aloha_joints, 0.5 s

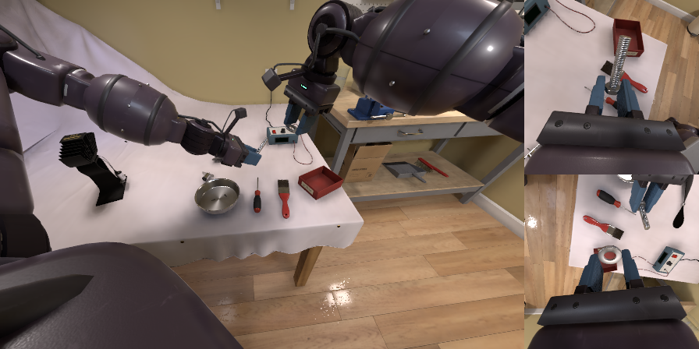R joints 122 16 -64 72 -85 88 -83, 629 232 296, -5 24 -97, 25 94 22, 32. L joints -29 108 29 127 9 -13 -95, 603 352 164, 73 -40 -55, -48 -88 0, 22. Torso joints 128. Camera 271 53 473, 59 47 -65, 63 -78 0
[-0.503, 1.890, 0.507, 2.222, 0.161, -0.218, -1.659, 0.24, 2.127, 0.284, -1.117, 1.251, -1.489, 1.533, -1.453, 0.34, 0.128]

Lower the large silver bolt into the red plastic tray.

[-0.079, 1.665, 0.177, 2.192, -0.265, 0.192, -1.516, 0.00, 2.162, 0.236, -1.098, 1.214, -1.476, 1.528, -1.405, 0.00, 0.128]
